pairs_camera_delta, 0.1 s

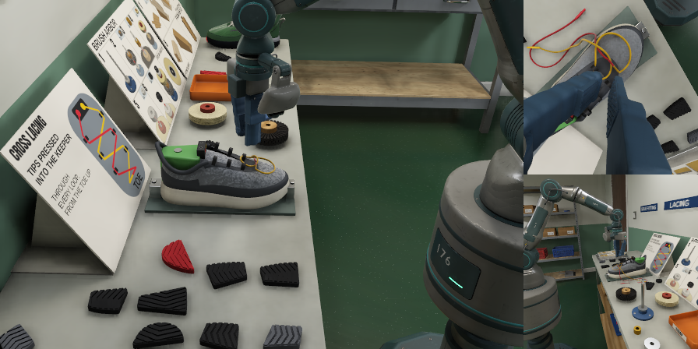R -21 -74 1034, -3 84 55, 55 47 -69, 13. Base. Camera 1502, 2 -84 -54

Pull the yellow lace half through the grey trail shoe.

position x=-6 y=-8 z=+41 rotation rx=+0.7 ry=-16.1 rz=-11.0 | base forward=+0 left=+0 turn_left=+0.0
